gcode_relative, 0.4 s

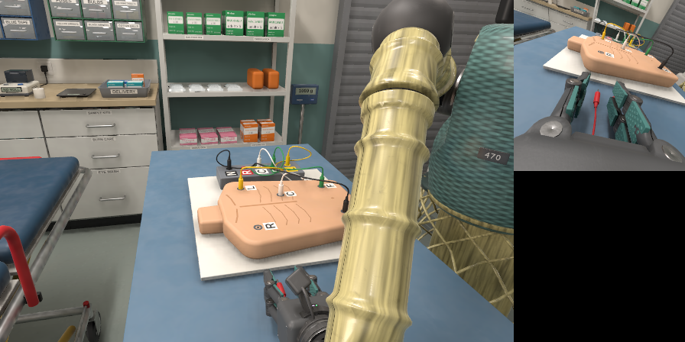R 767 -135 45, -51 -81 -29, -85 53 0, 41. Base. Camera 1105 125 435, -65 -65 -40, -72 70 3

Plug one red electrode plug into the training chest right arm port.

G91 G1 X-3.6 Y-3.1 Z-5.9 A0.0 B0.0 C0.0 S28.5
